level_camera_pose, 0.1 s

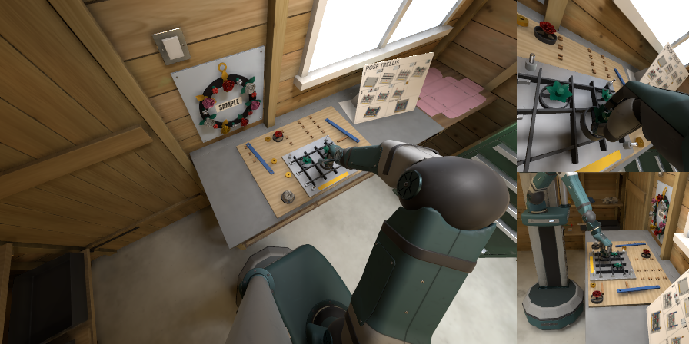R 326 702 411, 1 100 -3, 24 3 97, 6, tips 16 31 123, 16 59 124, 6 45 63. Base. Head 63 63. Camera 1585, 0 89 46, 100 0 0
R581675353501600497524503597006t500500500i500500500m500500500 B500500500 E500500

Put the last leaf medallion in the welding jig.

R582677353501600498523502597000t501509498i501492498
